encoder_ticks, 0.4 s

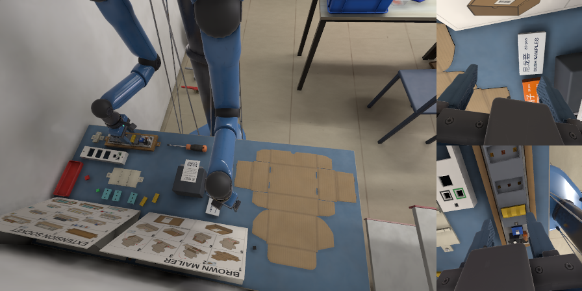R joints -7 -15 121 0 -106 76, 335 -186 75, 0 -1 -100, -94 -35 0, 51. L joints 25 -1 113 0 -112 -25, 387 360 107, 0 0 -100, 0 -100 0, 94. Torso joints 744. Base. Camera 504 496 921, -34 -30 -89, -50 86 -10
1970,1877,3421,2044,846,2916,51,2334,2038,3334,2048,772,1762,94,744,0,0,2048

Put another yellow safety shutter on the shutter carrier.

1840,1991,3332,2047,821,3070,51,2334,2038,3335,2048,772,1762,94,744,0,0,2048
